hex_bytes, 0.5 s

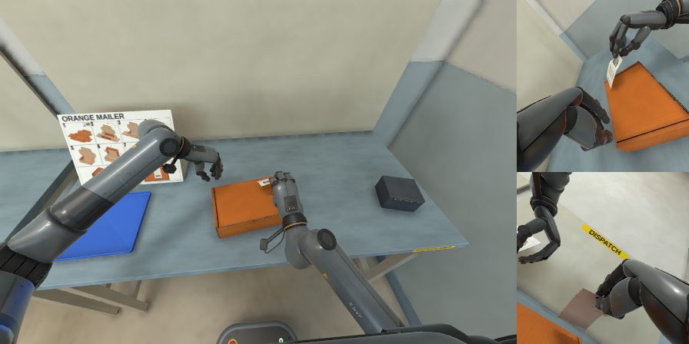R 49 462 382, -17 47 87, -8 -88 46, 0, tips 17 40 123, 24 52 125, 6 53 124, -13 51 120. L -156 480 425, 1 100 1, -89 1 -46, 9, tips 17 -31 124, 25 -59 125, 6 -53 125, -13 -55 121. Base. Camera 1495, 0 73 68, 100 0 0

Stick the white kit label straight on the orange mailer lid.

BB68918FC7FA8A379BFFF80080080080780E80A80080D7FE8008008008008047FF800800800FFF8067797E77FC8587EF8008107ED80280D800800800800
